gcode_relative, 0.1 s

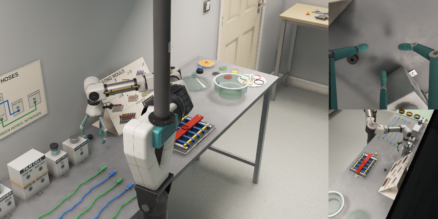R 545 -377 57, 0 0 -100, -27 96 0, 77, tips 0 -44 200, 38 22 200, -39 23 200. Base. Camera -622 1077 1298, 41 -76 -51, -88 -48 0

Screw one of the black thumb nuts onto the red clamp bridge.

G91 G1 X17.7 Y-9.2 Z-1.9 A0.0 B0.0 C0.0 S76.5
